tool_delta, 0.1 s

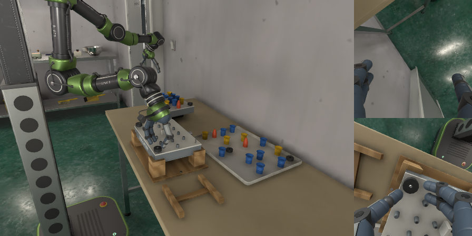R -65 402 741, -4 100 3, -79 -5 61, 34, tips 0 -25 144, 12 25 146, -12 26 146. L -203 341 1728, -1 100 0, -98 -1 18, 126, tips 0 75 145, 12 -74 147, -12 -74 147. Base. Camera 535, 0 38 92, 100 -1 0

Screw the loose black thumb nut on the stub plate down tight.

R504495506502500496506t500496501i500503501m500502501 L500500500
